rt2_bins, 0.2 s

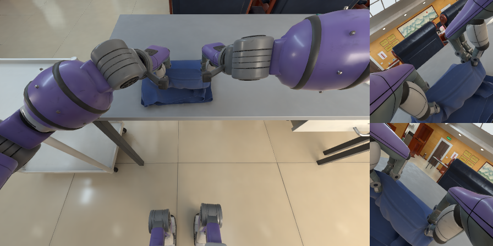R 565 -69 853, 26 7 -96, 93 26 27, 0, tips 16 39 124, 22 51 126, 3 48 126, -13 47 121. L 555 61 853, 29 -9 -95, -91 29 -30, 0, tips 17 -37 124, 22 -53 126, 4 -49 127, -13 -47 122. Base. Head 0 60. Camera 179 0 1191, 50 0 -87, 0 -100 0

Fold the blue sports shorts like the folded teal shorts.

0 128 128 128 128 128 128 255 128 128 128 128 128 128 128 128 128 128 128 128 128 128 128 128 128 128 255 128 128 128 128 128 128 128 128 128 128 128 128 128 128 128 128 128
